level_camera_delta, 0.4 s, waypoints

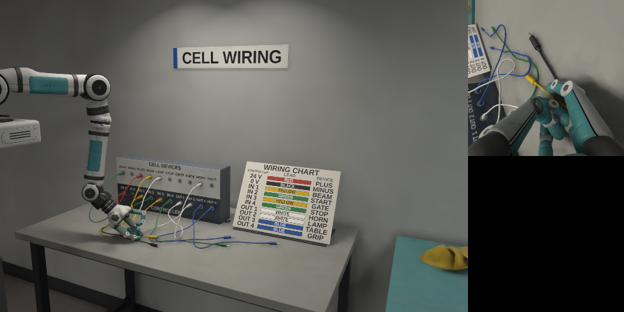R -376 627 1456, 71 70 -3, -55 58 60, 22, tips 0 28 97, 15 -6 147, -7 -11 122, -10 12 147, -26 -8 109. Base. Camera 643, 0 20 98, 100 -1 0

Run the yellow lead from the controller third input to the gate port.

R511501505500504500508t500499502i510502503m498498496r499510504l500500500
